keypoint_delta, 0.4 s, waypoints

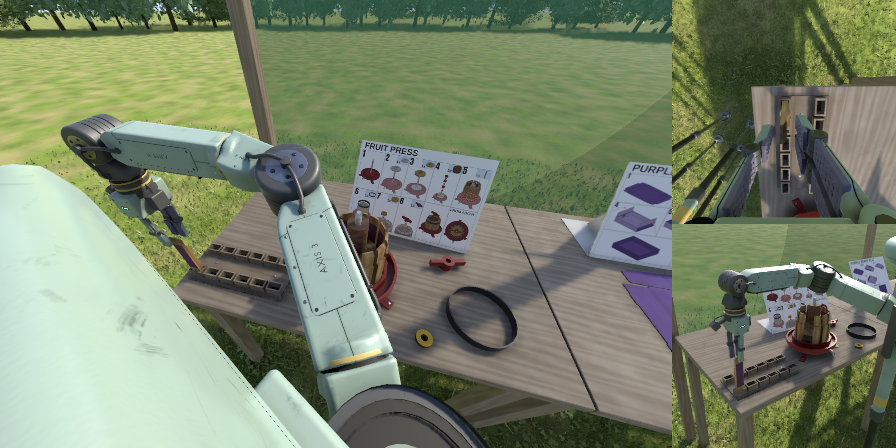R -416 414 389, 0 100 0, 25 0 97, 28. Base. Camera 1351, 0 69 72, 100 0 0

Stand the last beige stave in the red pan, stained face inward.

R501529500500500501500499501
